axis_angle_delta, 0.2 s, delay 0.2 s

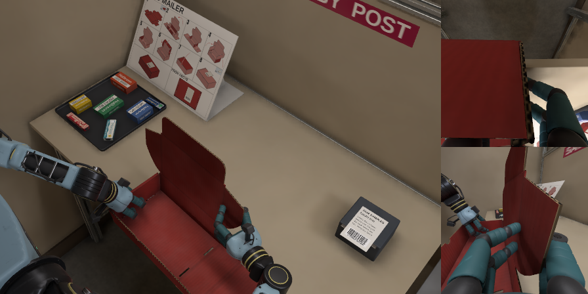R 511 -153 942, 28 96 -3, 96 -28 -2, 0, tips 19 3 126, 19 15 130, -19 12 130, -19 -1 129. L 425 99 827, 48 -2 -88, 5 100 0, 3, tips 19 12 127, 19 -7 125, -19 -8 127, -19 12 129. Base. Camera 44 -576 1919, 48 44 -76, 67 -74 0

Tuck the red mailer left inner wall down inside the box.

right position: -1.0 0.1 -0.7; rotation: -0.92 0.40 0.03 1.4; thumb: -0.1 0.6 -0.3; index: 0.0 -2.1 -1.0; middle: 0.0 -2.1 -1.2; ring: 0.0 2.0 -1.3
left position: 0.1 0.0 -0.4; rotation: -0.35 -0.94 0.00 1.1; gripper: 0.0; thumb: -0.1 -0.4 -0.1; index: 0.0 0.8 -0.3; middle: 0.0 1.2 -0.7; ring: 0.0 -1.4 -0.7
base: 0.0 0.0 0.0
